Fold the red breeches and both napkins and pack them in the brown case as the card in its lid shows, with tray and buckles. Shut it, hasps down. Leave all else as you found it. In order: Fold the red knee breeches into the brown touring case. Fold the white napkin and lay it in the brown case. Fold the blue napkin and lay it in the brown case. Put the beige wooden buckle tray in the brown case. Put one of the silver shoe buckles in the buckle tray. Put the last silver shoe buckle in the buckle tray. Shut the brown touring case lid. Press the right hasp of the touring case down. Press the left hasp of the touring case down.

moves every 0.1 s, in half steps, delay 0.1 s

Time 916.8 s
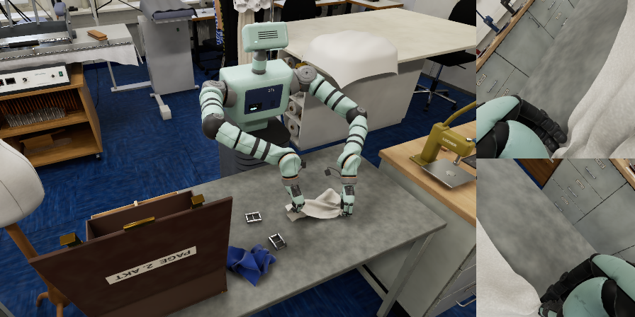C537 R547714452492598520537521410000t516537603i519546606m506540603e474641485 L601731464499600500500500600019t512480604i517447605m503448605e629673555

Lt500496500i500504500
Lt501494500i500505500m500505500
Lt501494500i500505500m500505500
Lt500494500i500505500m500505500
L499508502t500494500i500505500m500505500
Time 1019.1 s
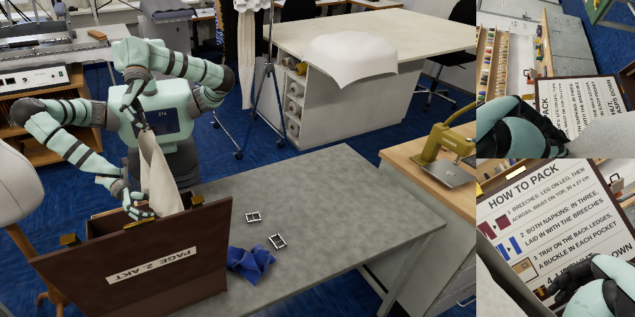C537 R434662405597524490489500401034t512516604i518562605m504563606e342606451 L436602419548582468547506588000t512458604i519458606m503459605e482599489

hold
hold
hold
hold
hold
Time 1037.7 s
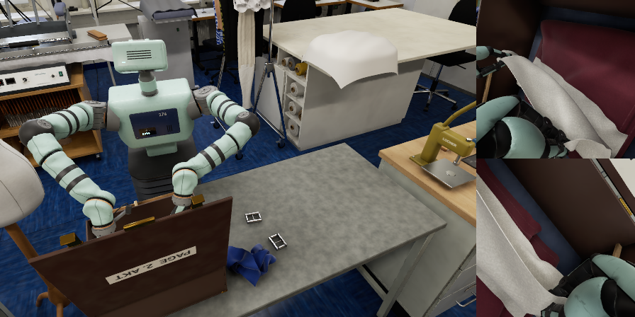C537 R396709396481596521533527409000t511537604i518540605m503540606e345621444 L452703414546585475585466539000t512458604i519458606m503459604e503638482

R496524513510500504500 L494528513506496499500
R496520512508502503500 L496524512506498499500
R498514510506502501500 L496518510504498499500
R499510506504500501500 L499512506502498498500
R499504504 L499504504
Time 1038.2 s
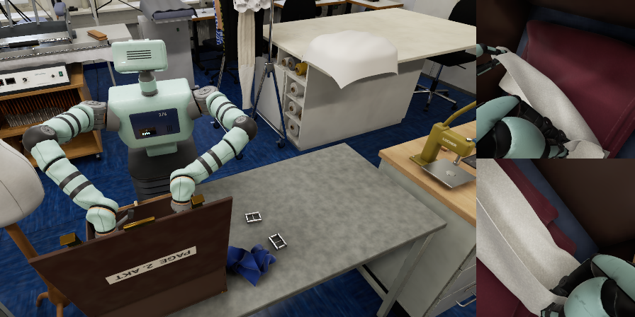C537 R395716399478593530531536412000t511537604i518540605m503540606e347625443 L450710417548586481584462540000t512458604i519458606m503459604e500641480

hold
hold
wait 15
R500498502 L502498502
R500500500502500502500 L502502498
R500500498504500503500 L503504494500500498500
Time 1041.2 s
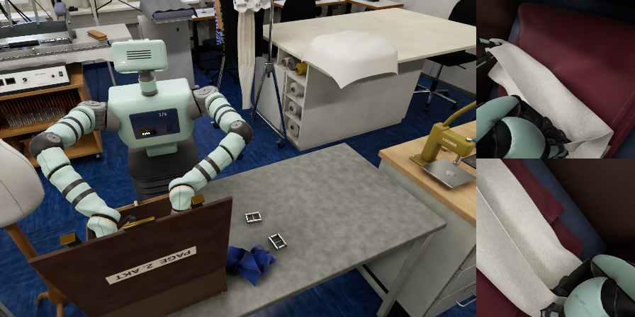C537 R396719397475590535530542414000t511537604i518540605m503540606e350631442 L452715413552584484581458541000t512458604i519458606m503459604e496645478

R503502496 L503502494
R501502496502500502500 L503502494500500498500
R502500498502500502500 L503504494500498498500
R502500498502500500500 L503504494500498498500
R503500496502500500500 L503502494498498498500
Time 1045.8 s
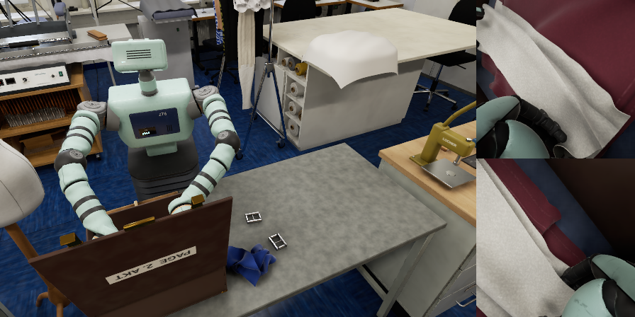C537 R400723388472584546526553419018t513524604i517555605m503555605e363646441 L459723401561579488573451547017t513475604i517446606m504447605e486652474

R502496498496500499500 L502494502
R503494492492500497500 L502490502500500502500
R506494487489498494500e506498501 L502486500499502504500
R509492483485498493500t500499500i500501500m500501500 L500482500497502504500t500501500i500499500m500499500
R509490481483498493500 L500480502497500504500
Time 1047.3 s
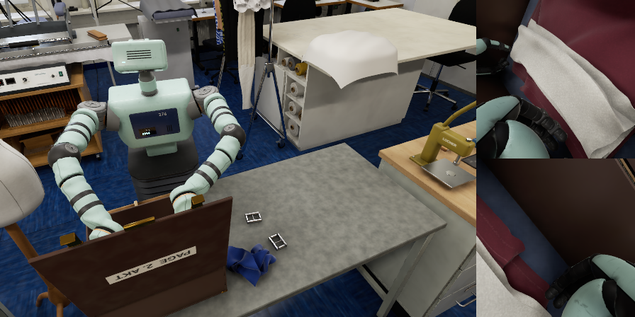C537 R405720377482597518534523409022t512522604i517556605m503556605e360640441 L457711400552585488578459547020t513477604i518445606m503445605e490646476

hold
hold
R499480508498500498500t500497500i500503500m500503500 L499484508500496502500t500503500i500497500m500497500
R496462512499500496500t500492500i500508500m500508500 L496470512499492506500t500508500i500492500m500492500
R493442517499500496500t500491500i500509500m500509500 L494454513500490510500t500510500i500490500m500490500
R494428521497500493500i500506500e474446508 L493442517502488512500
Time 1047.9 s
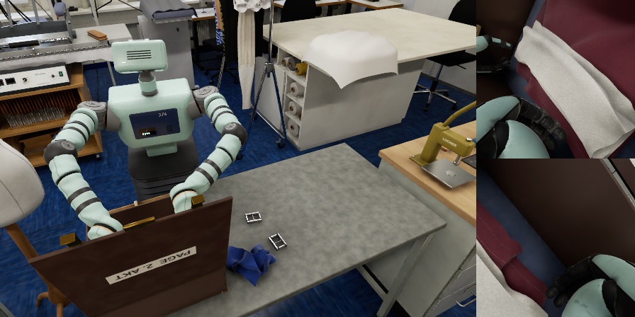C537 R405716377483597517534522409028t512519604i518560606m503559605e358636441 L457708401551586489577461550026t513480604i518442606m503442605e492644476

R494422523497500493500e472444511 L493438519500486512500t500504500
R494422523499500494500e471450513 L493438519500484512500
R494424521499500494500 L493438519502484512500
R492424521499500494500 L491438517502486512500
R492424521499500494500 L491440517502486512500
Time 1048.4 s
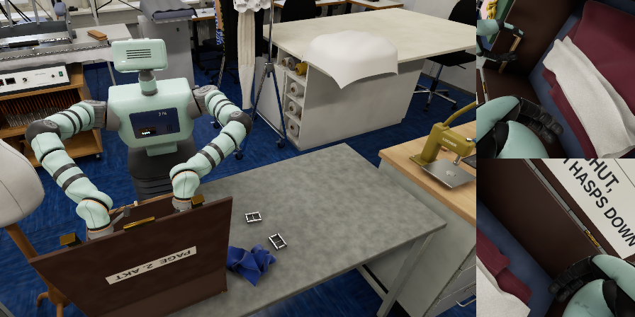C537 R403696382489598514536517408040t512513604i518565606m503566605e349619445 L454693406541591496574469560040t512487604i518434606m503434605e496635479

R495424519499500494500 L493442519502486512500e508466512
R497438518499500494500 L495450515500488510500
R498456514 L496464512501490508500
R499476508 L499480506
hold
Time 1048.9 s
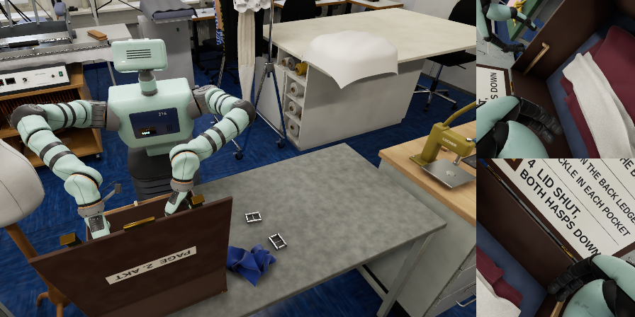C537 R402679387495599512536513408040t512513604i518565606m503566605e341610449 L452679410532595501569476568040t512487604i518434606m503434605e499626482

L500498502
R500496502
R499494504500498498500i500501500m500501500 Lt500502500i500498500m500498500
R499492506501498496500 L505494505498496502500
R501488508501500492500 L513490508497490504500t500502500
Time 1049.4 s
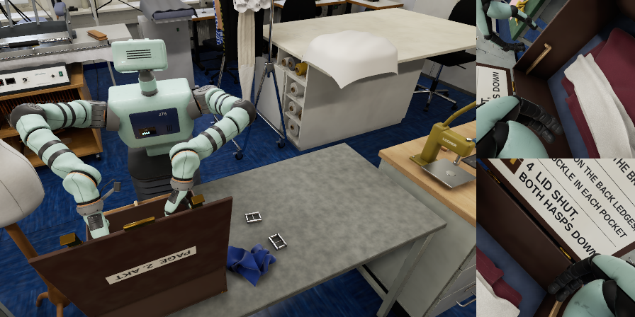C537 R402679387495599513537514408041t512513604i518566606m503566605e341610449 L452679410531595501569476568041t512487604i518434606m503434605e499626482

R502482511502500486500 L525488510497482504500
R502478512505500483500e481500505 L533486512499476506500
R501474516505498481500 L541486511497472508500
R501470518506498477500 L547488512496468510500
R501470520506498475500 L549488510496468510500
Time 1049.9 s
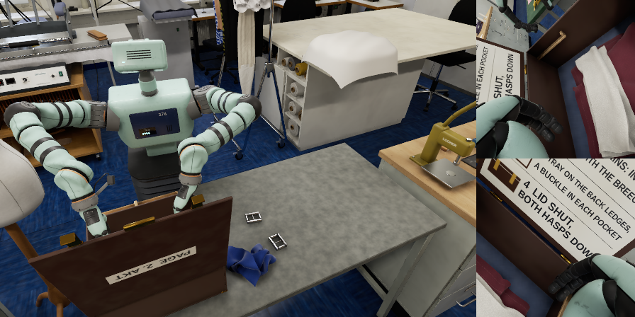C537 R403674389508598516539511409041t512513604i518566606m503567605e335609451 L459676412526596504556481581044t512489604i518432606m503432605e505624487

R501474518506500475500 L551492509497468508500
R499476518506500475500 L553494509496466510500
R499476518506498475500 L553496509496466510500
R499478520508498475500 L555498509497468508500
R497482520508500475500 L558498508495468507500
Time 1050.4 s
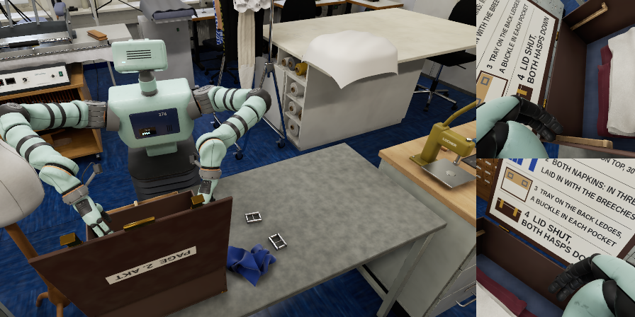C537 R404667394531593522543507410041t512513604i518566606m503567605e324612453 L473675414515599507529489595044t512489604i518432606m503432605e514622495

R497484520509500473500 L558502506495466505500e517494521
R497482520509500471500 L560510506495466505500
R494482521511500471500 L562514502493468505500
R494484521511500471500 L565520501493468505500
R495486519509500471500 L567524499493466505500
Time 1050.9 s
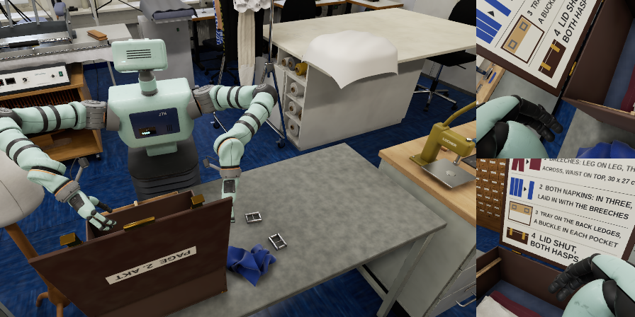C537 R403663400553579529544504410041t512513604i518566606m503567605e314618456 L490678415507600506498495600044t512489604i518432606m503432605e520621502

R494488521509500473500 L569526497493466505500
R492488521508500475500 L563526498493470503500
R493490517508500479500e477538504 L555526499495474503500
R496492513507500483500e481536503 L541518499495482503500
R496494510504500488500e488526502 L527512498498488502500
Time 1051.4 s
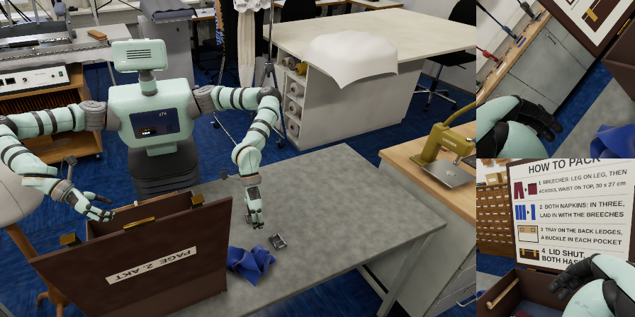C537 R402659404571562535544500410041t512513604i518566606m503567605e306626459 L508685414501600501468499595044t512489604i518432606m503432605e524625505

R499496508503500494500 L514504500
L504500503498498500500
hold
hold
hold
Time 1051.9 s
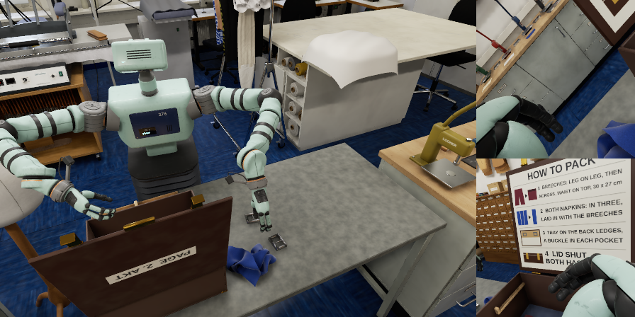C537 R402659406574557536544500410041t512513604i518566606m503567605e304629460 L511688413500600500463500593044t512489604i518432606m503432605e525627505

L500496502
R500498502
R500498500
hold
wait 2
L498498502500504498500t500504500i499496500m500496500
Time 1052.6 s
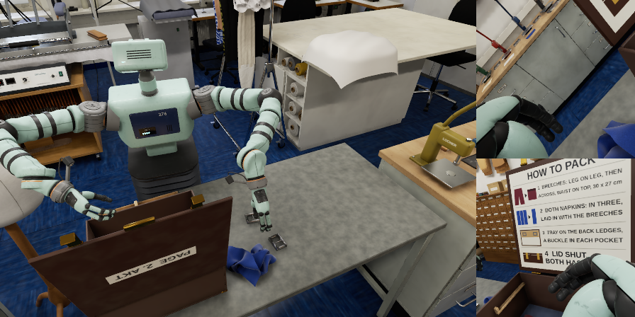C537 R402659405574557536544500410041t512513604i518566606m503567605e304630459 L511688413500600500463500593044t512489604i518432606m503432605e524627505

L496500501501510496500
L494504501499516494500
L494506499499520492500
L492510497500524490500
L490512496498528488500
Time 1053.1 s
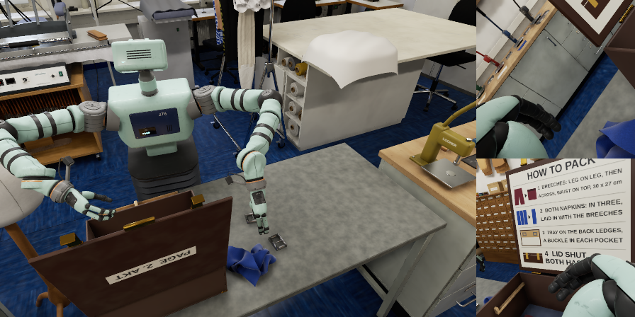C537 R402659405574557536544500410041t512513604i518566606m503567605e304630459 L510689412506600499476502597052t512493604i517429606m503428605e525628505

L490516496498530488500e497508493
L490518496498530488500
L490518496498530488500
L492520497498530488500
L493522495498530488500
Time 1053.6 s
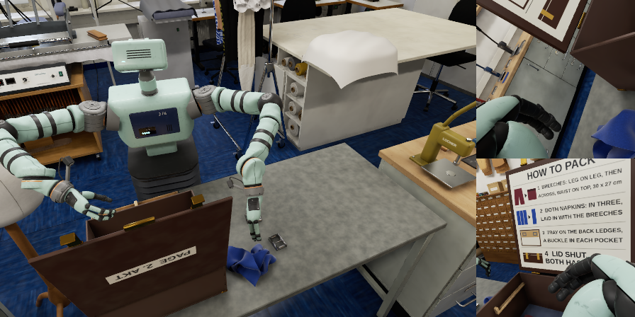C537 R402659405574557536544500410041t512513604i518566606m503567605e304629459 L508695410517598495505505600052t512493604i517428606m503428605e525631504

L491522494498530488500
L491524494500528488500
L493524495500528488500
L493524495498530488500
L493526493498530488500
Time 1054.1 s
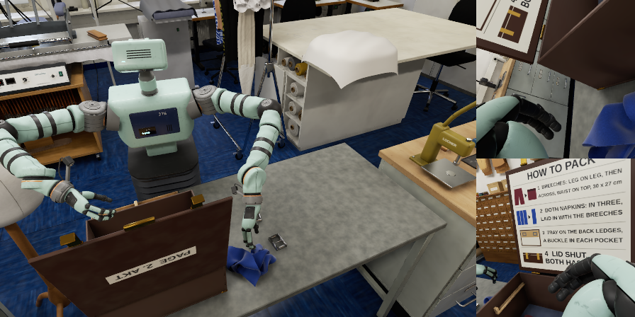C537 R402659405574557536544500410041t512513604i518566606m503567605e304629459 L506702408527596488534503594052t512493604i517428606m503428605e524635502

L493528493498530488500
L493528493498528488500
L493530493494528489500
L496532489492528488500
L496536487490528486500
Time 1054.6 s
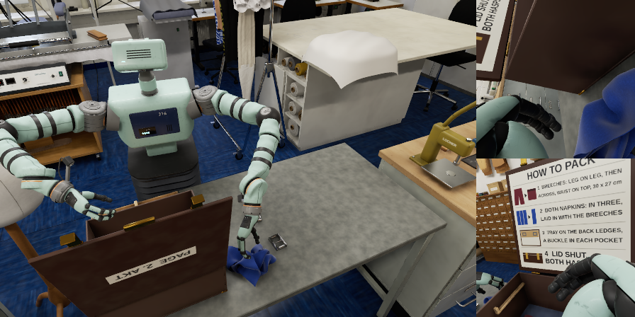C537 R402659405574557536544500410041t512513604i518566606m503567605e304629459 L505711404532592476559500581052t512493604i517428606m503428605e523642499

L498538486488526486500
L500536486489518490500
L502532488493510493500
L501526492495504495500
L501516496496500497500e489512490
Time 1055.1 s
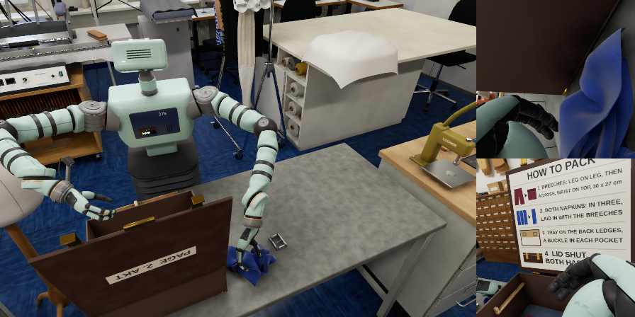C537 R402659405574557536544500410041t512513604i518566606m503567605e304629459 L505721399536586463572499569052t512493604i517428606m503428605e521652497

L500506500498500498500e491502490
hold
hold
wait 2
L497496504t500493500i500504500m500506500
L498494502498500500500t500488500i500510500m500511500
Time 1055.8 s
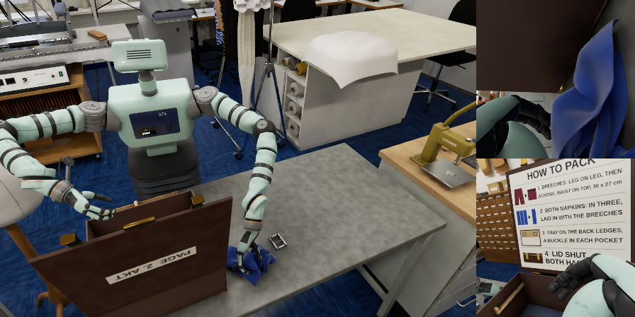C537 R402659405574557536544500410041t512513604i518566606m503567605e304630459 L505723399537585462572499569052t512493604i517429606m503429605e519653495

L498492502t500487500i500511500m500512500
Lt500489500i500512500m500511500
L498494502t501492499i500506499m500503499
L498494502t500501500m500502500
Lt500501500i500502500
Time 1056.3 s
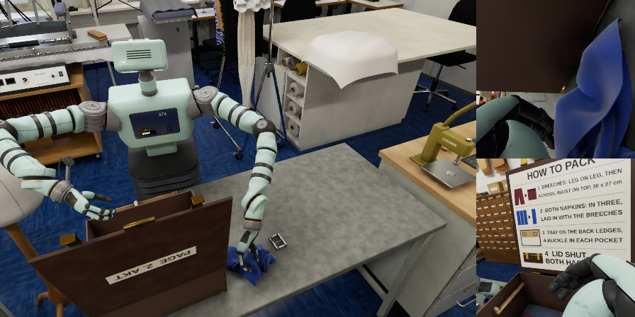C537 R402659405574557536544500410041t512513604i518566606m503567605e304630459 L505722398537585462572500569022t513477604i517443605m503442605e519653495

Lt501490497i500508498m500505499
Lt502477492i500516495m500508497
Lt503472489i500518493m500510496
Lt502485494i500510496m500507498
Lt501495498i499505499m500502500
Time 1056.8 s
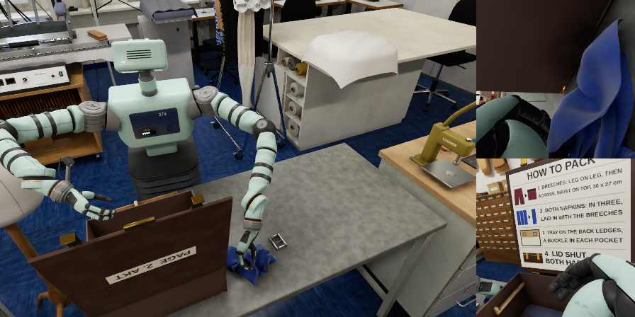C537 R402659405574557536544500410041t512513604i518566606m503567605e304630459 L505722398537585462572500569000t514464600i518453602m503451602e519653495

L497496504t500498500i499503500m500500501
Lt500501502i500502501m500499502
Lt500503502i500501501
hold
Lt500503501
Li500499501
Lt499503501
Lt500494498i500504498m500503499
Lt502481492i499513494m500507497
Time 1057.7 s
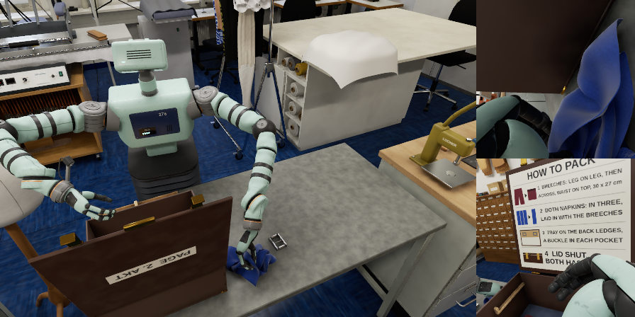C537 R402659405574557536544500410041t512513604i518566606m503567605e304630459 L505722398537585462572500569005t513469603i517453605m503451604e519653495

Lt504470483i499520489m501511495
Lt505471482i499520489
Lt505470482m501508497
Li499521489m500507497
Lt504470482
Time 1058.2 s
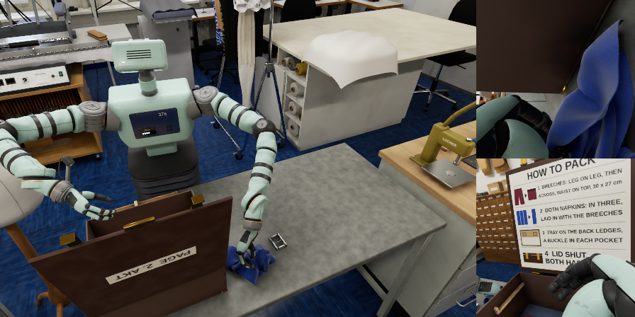C537 R402659405574557536544500410041t512513604i518566606m503567605e304630459 L505722398537585462572500569000t514465602i518454604m505459601e519653495

Lt504470482i498523488m500505498
hold
Lt504470481m500506497
Lt504469481i498524487
L499492506m499506497
L499482508
L498470512500498502500
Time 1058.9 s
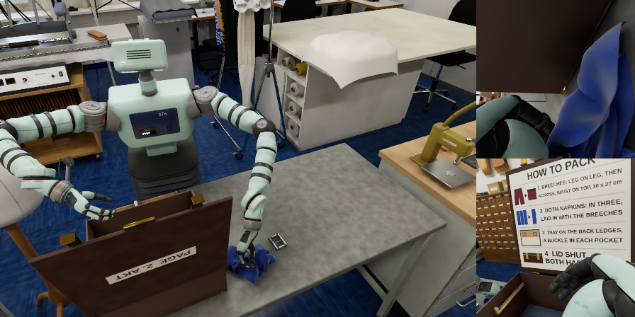C537 R402659405574557536544500410041t512513604i518566606m503567605e304630459 L505722398537585462572500569000t514465603i518455605m505460602e520652495

L495454515t504468481m499506497
L497442518500498500500
L497432520500496500500i498524487m500506497
L496428522500496500500t505468480i498525486m502506497
L496426524500496500500
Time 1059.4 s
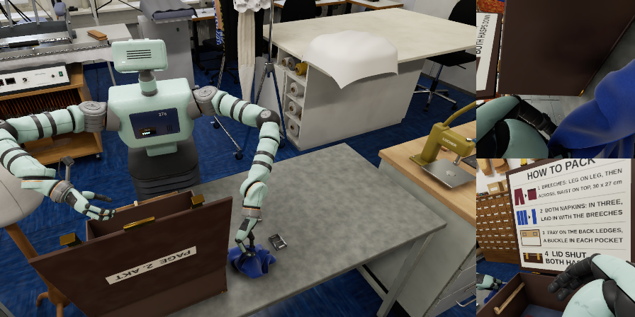C537 R402659405574557536544500410041t512513604i518566606m503567605e304630459 L505709402537585462571500571000t513465603i518454605m502461602e524644500

L494424523500496502500t505467480i498526486
L494424523500496502500
L494426525500496502500e505456519
L494426525500496502500t505466479i498526485m502506497e505458521
L494424525500496500500i497527485
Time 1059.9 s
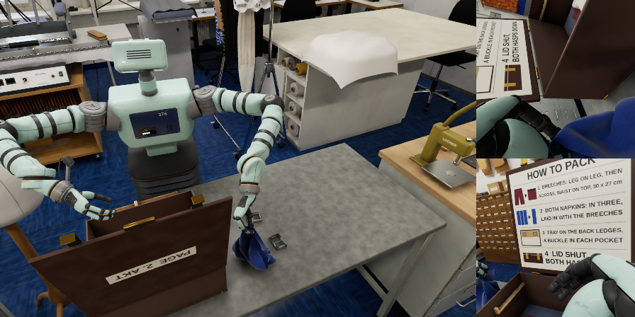C537 R402659405574557536544500410041t512513604i518566606m503567605e304630459 L504689408538585463568502574000t513465604i518455606m503462602e527632507

L494426525500494500500
L494426525500494502500t505465478m502507496
L492426525500496502500
L492426525500496500500
L492426525500494500500i496527485
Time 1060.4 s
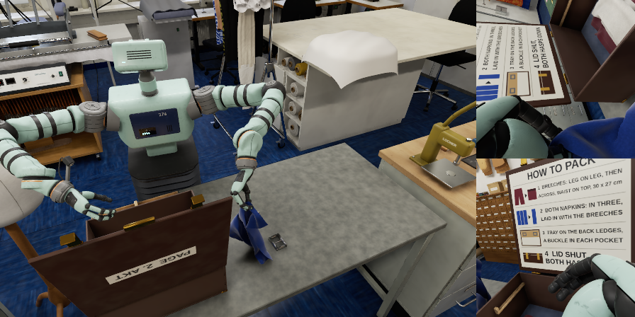C537 R402659405574557536544500410041t512513604i518566606m503567605e304630459 L502669414539585464564503577000t513465604i518456606m503462602e529623514

L489426527500494502500
L489426527
L488426524500496500500e492468513
L486424524500494500500e490468511
L482420523500494502500e488468508
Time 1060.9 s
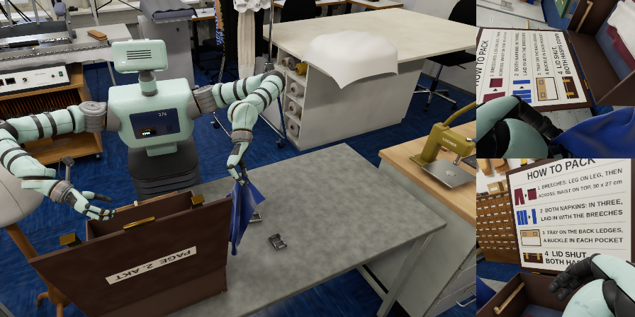C537 R402659405574557536544500410041t512513604i518566606m503567605e304630459 L499649421540585465561504579000t513465604i519456606m503462602e528615520

L480418523500494502500m501508496
L478414525498494500500
L476414524498494500500
L476416522500494500500
L474420520500494500500m500508495
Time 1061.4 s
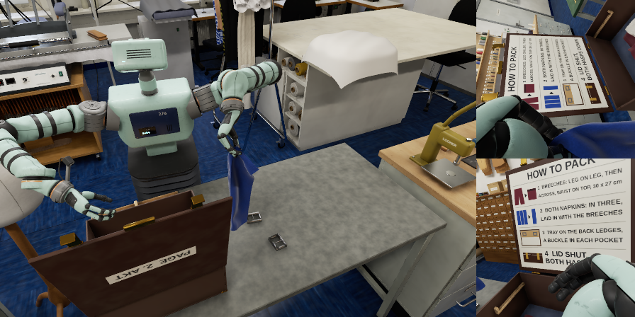C537 R402659405574557536544500410041t512513604i518566606m503567605e304630459 L494626427541585467556505583000t513465604i519456606m504462603e524606522

L470426519498494502500
L470438519498494502500
L471450517500494500500
L469462513500494500500
L464474508498494500500e475476492
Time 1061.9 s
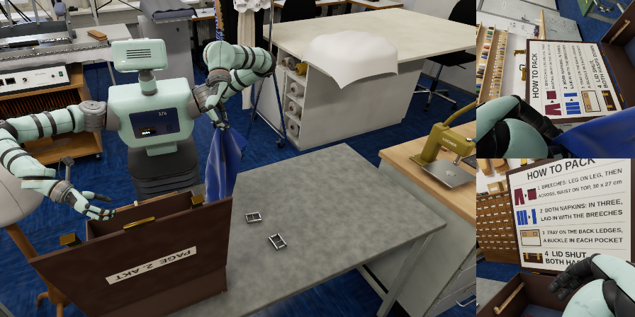C537 R402659405574557536544500410041t512513604i518566606m503567605e304630459 L486608432543585469551506586000t513465604i519456606m504462603e518598522

L457480501e470476487
L446482495500496500500
L437484489500494500500
L428484484
L420486479500496500500
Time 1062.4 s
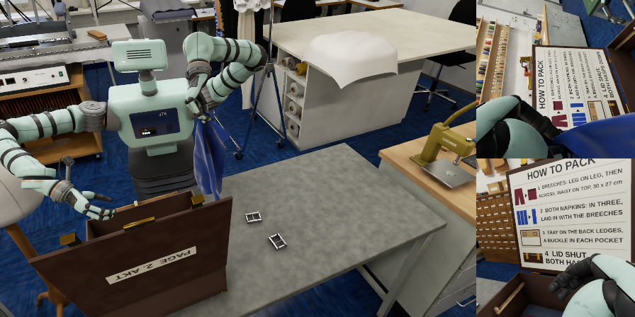C537 R402659405574557536544500410041t512513604i518566606m503567605e304630459 L472603431544585471547506588000t513465604i519456606m504462603e509591517

L421490475498494502500
L425494475498496502500t505465478
L437494479500498500500
L454496484498498500500
L473496491
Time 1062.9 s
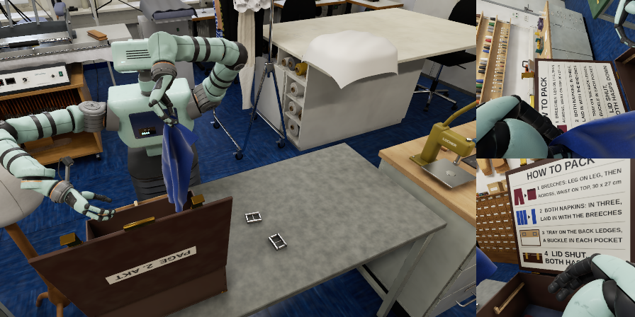C537 R402659405574557536544500410041t512513604i518566606m503567605e304630459 L451601423545585473543506590000t513465604i519457606m504462603e492586507

R503496505 L490496498
hold
L503498505500500500500
hold
hold
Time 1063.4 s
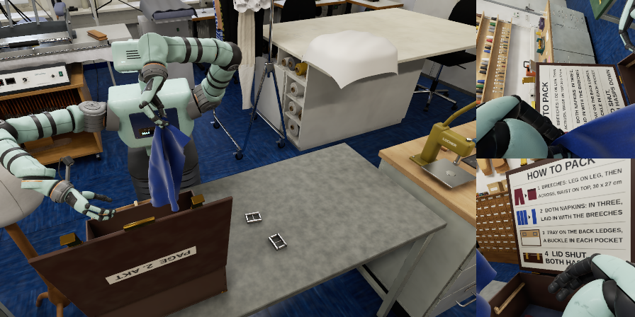C537 R402659405574557536544500410041t512513604i518566606m503567605e304630459 L448601422546585473543506590000t513465604i519457606m504462603e488585505

hold
hold
hold
L506498503
hold
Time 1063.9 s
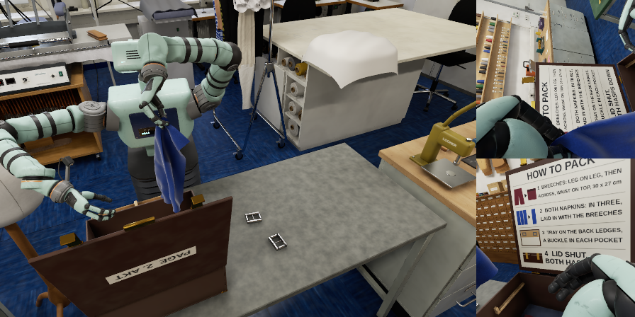C537 R402659405574557536544500410041t512513604i518566606m503567605e304630459 L448601422546585473543506590000t513465604i519457606m504462603e488585505

hold
L501496504
hold
hold
hold
